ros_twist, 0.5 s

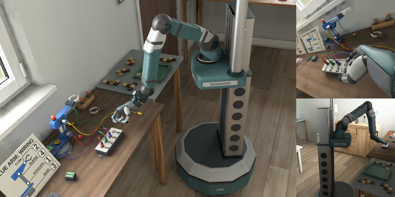R 564 343 801, 25 85 -46, 88 -40 -26, 13, tips 18 27 107, 17 67 108, 6 44 74. Base. Camera 294 1569 1896, 7 -79 -61, -100 -1 -9

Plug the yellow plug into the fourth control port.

twist: {linear: {x: -0.037, y: -0.052, z: 0.008}, angular: {x: -0.12, y: 0.65, z: -0.24}}
gripper: {position: 0.014}
thumb: {thumb_x: 0.000, thumb_y: 0.000, thumb_z: 0.000}
index: {index_x: 0.000, index_y: 0.000, index_z: 0.000}
middle: {middle_x: 0.000, middle_y: 0.000, middle_z: 0.000}
cmd_vel: {linear: {x: 0.000, y: 0.000}, angular: {z: 0.000}}
